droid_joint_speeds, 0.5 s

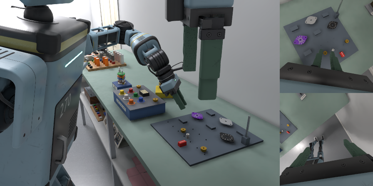R joints -3 139 35 99 137 -90 32, 398 -312 441, 0 0 -100, 0 -100 0, 110. L joints 111 60 -112 125 -122 57 58, 468 239 135, 47 -15 -87, -31 -95 0, 25. Torso joints 490. Base. Camera 325 -639 547, -3 93 -37, 100 2 -4

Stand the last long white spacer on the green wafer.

[0.01, 0.00, 0.00, 0.00, 0.00, 0.00, 0.00, 0.00, -0.30, -0.35, -0.05, -0.24, -0.34, -0.15, 0.22, 0.77, -0.001, 0.000, 0.000, 0.000]
